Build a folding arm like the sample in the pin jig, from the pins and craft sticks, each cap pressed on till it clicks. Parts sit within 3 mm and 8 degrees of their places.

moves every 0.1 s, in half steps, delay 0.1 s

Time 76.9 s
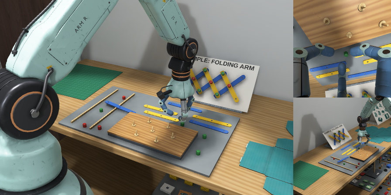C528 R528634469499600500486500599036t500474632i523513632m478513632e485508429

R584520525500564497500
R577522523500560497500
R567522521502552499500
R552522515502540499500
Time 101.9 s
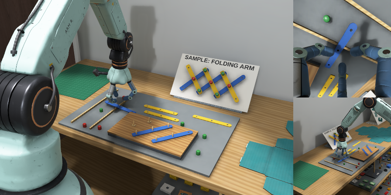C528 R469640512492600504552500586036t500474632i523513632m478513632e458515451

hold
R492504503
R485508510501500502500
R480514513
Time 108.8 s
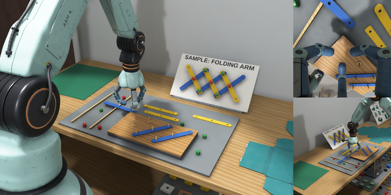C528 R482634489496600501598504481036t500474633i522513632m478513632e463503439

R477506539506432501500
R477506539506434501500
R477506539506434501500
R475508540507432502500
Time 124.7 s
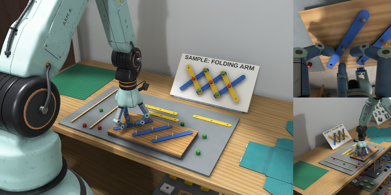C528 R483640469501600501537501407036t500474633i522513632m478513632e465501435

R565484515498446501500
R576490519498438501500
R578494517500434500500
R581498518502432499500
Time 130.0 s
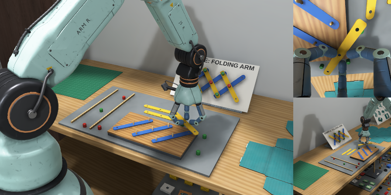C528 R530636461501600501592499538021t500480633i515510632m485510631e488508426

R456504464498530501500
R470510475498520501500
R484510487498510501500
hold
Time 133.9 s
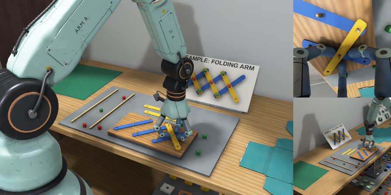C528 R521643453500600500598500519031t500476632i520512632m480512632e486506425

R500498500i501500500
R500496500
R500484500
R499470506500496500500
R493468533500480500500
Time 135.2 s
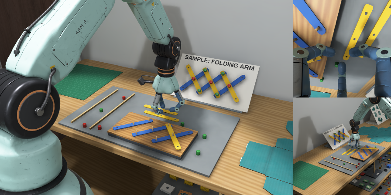C528 R514638488499600499563501578031t500476633i520512632m480512632e479513439

R493520533502480499500
R497512512
R500504503
hold
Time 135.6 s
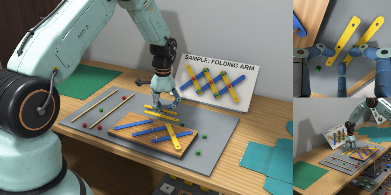C528 R512642496500600500549500587031t500476633i520512632m480512632e478519444

hold
R499514498
R498528497
R499532498
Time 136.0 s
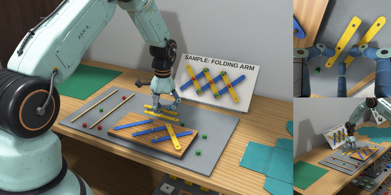C528 R512644496500600500549500587031t500476633i520512632m480512632e479519444

R499526498
R499518498
R500510500
hold
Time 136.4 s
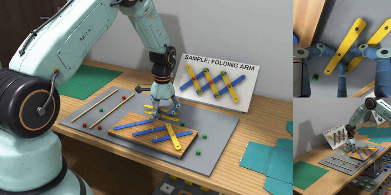C528 R512649495500600500549500587031t500476633i520512632m480512632e480523446

R500502500
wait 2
Rt500511500i491494500m509495500
Rt500502499i498498499m502499499
Rt500502499i496498498m504498498
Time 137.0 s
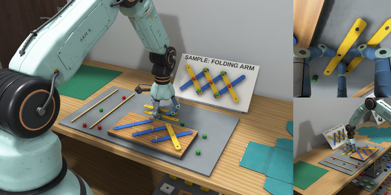C528 R512649496500600500549500587024t500481633i517510633m483510633e480523446

Rt500501498i498498497
R501496502t500503499i497498499m503498499
R500490500
R500482500
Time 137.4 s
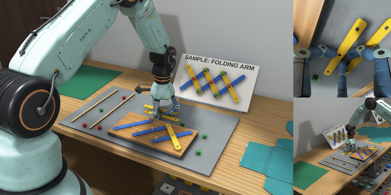C528 R512649496500600500549500587021t500480632i515510631m485510631e480523446

R499472498i499498499
R496464482498512501500m500498499
R492458461498530501500
R487460442500544500500
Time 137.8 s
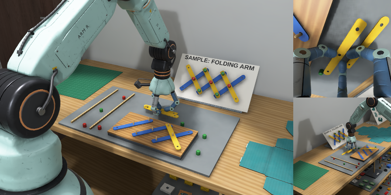C528 R511642493500600500555500584021t500480633i515510631m485510631e478519444

R483468427500554500500
R482476420498560501500
R481484418498562501500
R482492422498558501500t500504498i500497500m500498500
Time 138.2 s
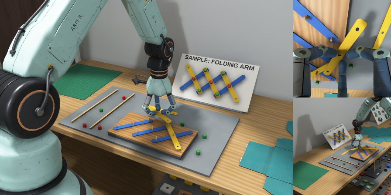C528 R508636477500600501584500554021t500480633i515510631m485510631e476506435

R483500434497550500500
R489506450499538498500
R492512468500526500500
R495512484498512501500
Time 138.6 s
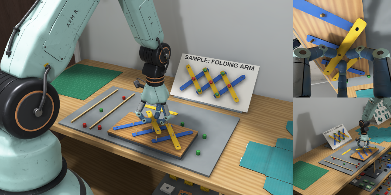C528 R504636464500600501597500523021t500480633i515510632m485510631e475500428

R498506494498504501500
hold
hold
R500504500
R500510500503500500500
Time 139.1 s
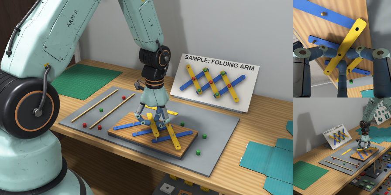C528 R504637462500600500598500519021t500480633i515510632m485510631e475501428

R500510500
R502510499
R500508500i501497499m499498500
R500508500
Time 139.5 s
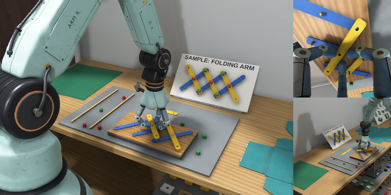C528 R504640462499600501598500519021t500480633i515510632m485510631e476502429

hold
hold
hold
hold
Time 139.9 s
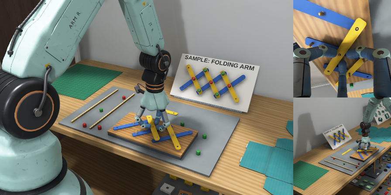C528 R504641462499600501598500519021t500480633i515509632m485510632e477502429

hold
R500506500
R500510500
R500510500
R500508500
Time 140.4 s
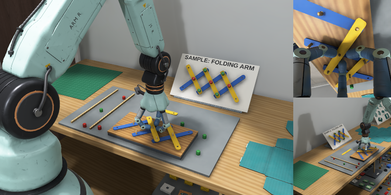C528 R504642462499600501598500519021t500480633i515509631m485510632e477503430

R500506500
R500504500
hold
hold
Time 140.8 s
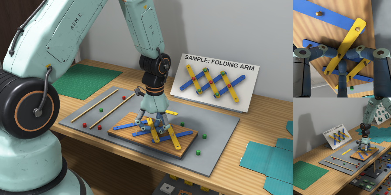C528 R504643462499600501598500519021t500480633i515509632m485510632e478504431

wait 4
Rt500502499i500499500m500499500
Rt500500499i499500500m501500500
Rt500498500i502501500m498501500
Rt500495500i504502500m496502500
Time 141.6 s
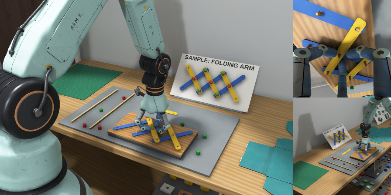C528 R504643462499600501598500519021t500480633i515510632m485510632e478504431

Rt500494500i506503500m494503500
Rt500496500i505503501m495502501
Ri504502501m496502501
hold
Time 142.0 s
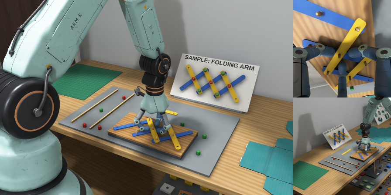C528 R504643462499600501598500519032t500474632i520512632m480512632e478504431

hold
Rm499500500
hold
R500498500
R500488500
R500474503
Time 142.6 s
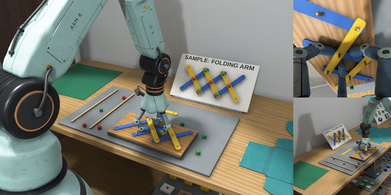C528 R504643462499600501598500519036t500474633i522513632m478513633e478504431

R503468523500488500500
R509472559500466500500
R515484590500450500500
R518494606499442498500
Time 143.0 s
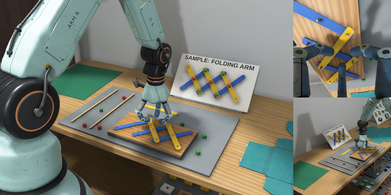C528 R505636471499600501594500535036t500474633i522513632m478513633e475502430

R518504606499442498500
R518510606500440500500
R516514600503444500500
R514518588502452499500
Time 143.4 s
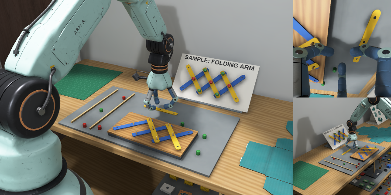C528 R509637494499600500569501572036t500474633i522513632m478513633e476513441

R511520568502462499500
R506520543502476499500
R505514522502488499500
hold
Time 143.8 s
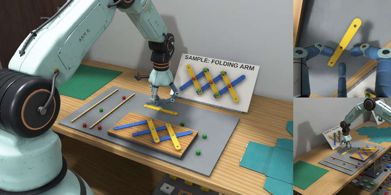C528 R511641507500600500549500587036t500474633i522513632m478513633e477524448

R501500502
R500500500501500502500
hold
hold
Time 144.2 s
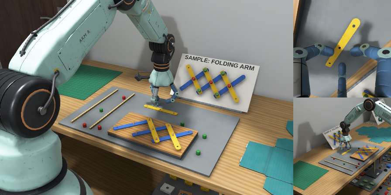C528 R511642508499600500548500588036t500474633i522513632m478513633e477525449

R500516500
R500530500
R500532500
R500526500
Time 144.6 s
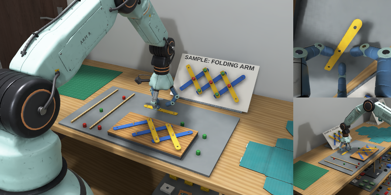C528 R511646507499600500548500588036t500474633i522513632m478513633e478528450

R500518500
R500510500
R500504500
R500502500
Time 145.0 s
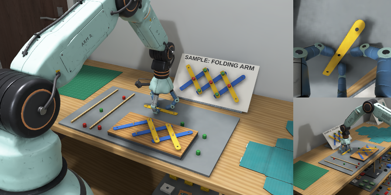C528 R511649508499600500548500588036t500474633i522513632m478513632e479530451

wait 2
Rt500512500i490494500m510494500
hold
Rt500508500i493496500m507496500
Rt500499498i499498498m501499498
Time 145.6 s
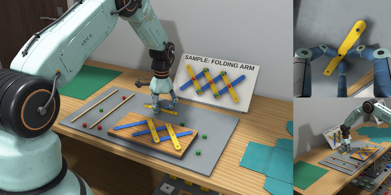C528 R511649508500600500548500588022t500481634i516511634m484511633e479530451

Rt500500497i500497497m500498497
Rt500503498i498496497m502496497
R500496500m502497499
R500488500i498497499
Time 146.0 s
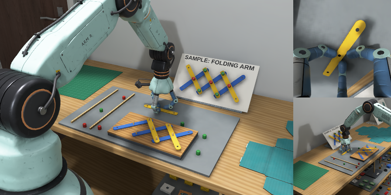C528 R511649508499600500548500588022t500480632i515510632m484510632e479530451

R499480498500498500500
R498472497500494500500
R491470489500482500500
R484470480500462500500
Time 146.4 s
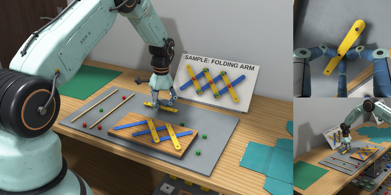C528 R511645507499600500545500589021t500480633i514509632m485509632e478527450

R478472469500446500500
R474478464500438500500
R473484466500436500500
R471486464500434500500
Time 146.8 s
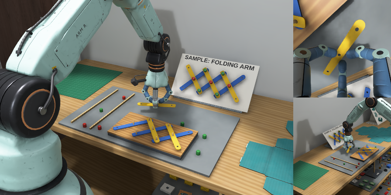C528 R506639500500600501505499600021t500480633i514509632m485509632e475518446

R473488463500434500500
R473490463500434500500
R472490461498434501500
R471492464498434501500
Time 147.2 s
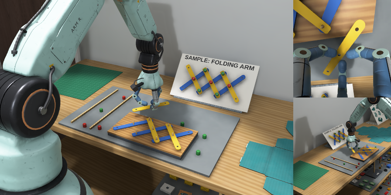C528 R500637492500600501456499590021t500480633i514509632m485509632e472511441

R471494464500434500500
R473496463500434500500
R473496463500434500500
R473496463500432500500
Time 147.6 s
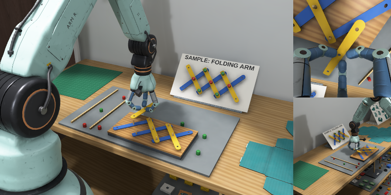C528 R494636484500600501418499557021t500480633i514509632m485509632e469505438

R473498463498434501500
R473502463498434501500
R473504466500438500500
R475504469500446500500
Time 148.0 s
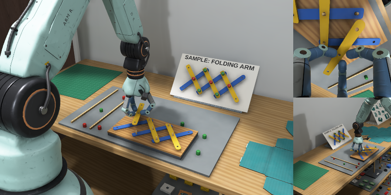C528 R488636476499600500401499511021t500480633i514509632m485509632e466501434

R481506476500458500500
R489510486500472500500
R494508492500484500500
R498504497
